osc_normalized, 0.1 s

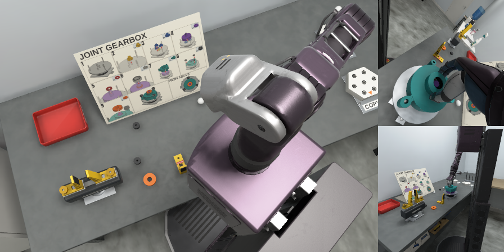R 159 -204 121, -1 1 -100, 41 91 0, 45, tips 12 8 104, 20 66 105, 5 65 105, -8 35 47, -18 35 43. Base. Camera 25 157 1207, 22 -23 -95, -73 -69 0

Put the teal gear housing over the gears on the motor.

[0.000, 0.000, 0.000, 0.000, 0.000, 0.000, 0.25, 0.000, 0.000, 0.000, 0.000, 0.000, 0.000, 0.000, 0.000, 0.000, 0.000, 0.000, 0.000, 0.000, 0.000, 0.000, 0.000, 0.000, 0.000]
